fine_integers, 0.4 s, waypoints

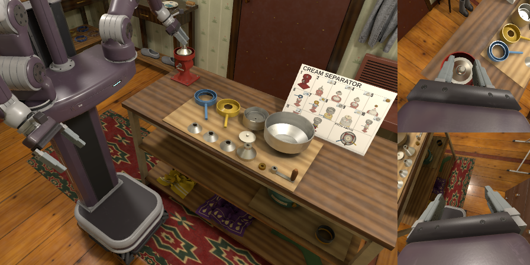R 268 -252 310, 64 24 -73, 35 -94 0, 94. L 0 696 251, 59 29 -76, 43 -90 -1, 44. Base. Camera 900 -514 933, -41 61 -68, 83 56 1
26766,-25245,31004,-27597,-5033,-10909,9400,32,69588,25142,-27326,-6156,-10112,4389,0,0,0

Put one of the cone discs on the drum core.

26849,-25157,30996,-27615,-5041,-10897,9400,-205,69656,25615,-27379,-6131,-10065,4389,-3,29,-7
